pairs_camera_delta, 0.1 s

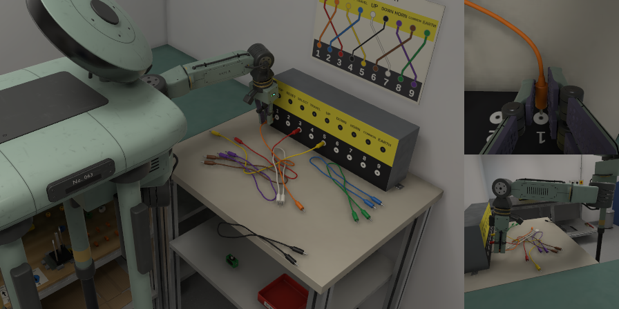R 119 -123 1800, 13 72 69, -68 -43 59, 12. Base. Camera 997, 3 -82 -58

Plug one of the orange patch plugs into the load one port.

position x=+2 y=-1 z=+1 grip=-12 | base forward=+0 left=+0 turn_left=+0.0
